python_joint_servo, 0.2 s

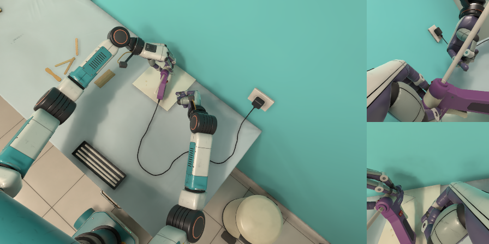R joints 61 7 -39 66 57 -58 63, 696 104 92, -15 86 -50, 93 -4 -35, 0, tips 22 45 80, 18 50 119, 6 36 87, -9 31 78, -20 32 71. L joints 70 27 -30 45 94 -68 -61, 746 203 113, 19 -37 -91, -52 74 -42, 25, tips 15 -25 123, 21 -65 123, 3 -64 123, -12 -60 119, -28 -60 108. Torso joints 287. Camera 327 -149 1001, 30 17 -94, 64 -77 7
right.servo_j([1.068, 0.120, -0.682, 1.152, 0.996, -1.017, 1.098])
right.gripper.move(0.000)
right.move_thumb(0.022, 0.045, 0.080)
right.move_index(0.018, 0.050, 0.119)
right.move_middle(0.006, 0.036, 0.087)
right.move_ring(-0.009, 0.031, 0.078)
right.move_little(-0.020, 0.032, 0.071)
left.servo_j([1.226, 0.478, -0.531, 0.789, 1.638, -1.185, -1.066])
left.gripper.move(0.025)
left.move_thumb(0.015, -0.025, 0.123)
left.move_index(0.021, -0.065, 0.123)
left.move_middle(0.003, -0.064, 0.123)
left.move_ring(-0.012, -0.060, 0.119)
left.move_little(-0.028, -0.060, 0.108)
torso.move(0.287)

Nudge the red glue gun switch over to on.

right.servo_j([1.090, 0.096, -0.689, 1.108, 0.945, -0.991, 1.130])
right.move_thumb(0.022, 0.045, 0.081)
right.move_index(0.018, 0.050, 0.120)
right.move_little(-0.019, 0.032, 0.071)
left.servo_j([1.227, 0.465, -0.528, 0.751, 1.635, -1.177, -1.099])
left.gripper.move(0.010)
left.move_thumb(0.016, -0.059, 0.108)
left.move_index(0.020, -0.048, 0.118)
left.move_middle(0.005, -0.052, 0.118)
left.move_ring(-0.011, -0.055, 0.118)
left.move_little(-0.028, -0.061, 0.108)
